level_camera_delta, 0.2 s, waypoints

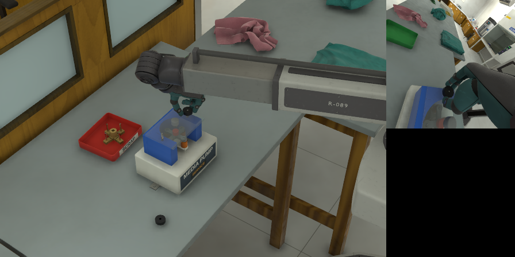R -39 1159 1356, 0 100 0, 89 0 46, 25, tips 13 27 122, 24 67 123, 6 68 123, -8 29 64, -18 31 56. Base. Camera 1337, -1 67 74, 100 2 0

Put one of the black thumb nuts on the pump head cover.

R500500500500500500504t501498500i500504500m500502500r500500499l500500501
